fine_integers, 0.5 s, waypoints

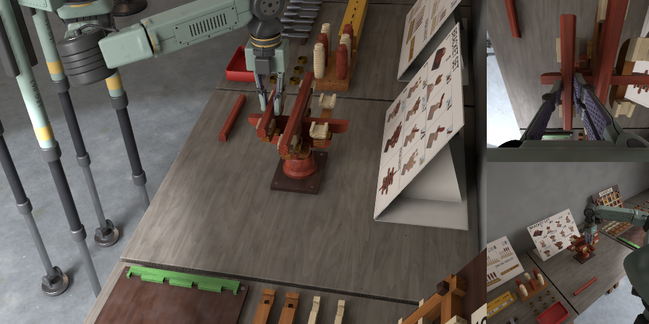R 712 30 191, 1 1 -100, 96 29 1, 19. Base. Camera 1338 -964 939, -46 64 -61, 84 53 -8
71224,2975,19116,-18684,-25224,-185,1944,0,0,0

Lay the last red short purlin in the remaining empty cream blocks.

71205,3002,19067,-18663,-25202,-200,3484,47,-25,0
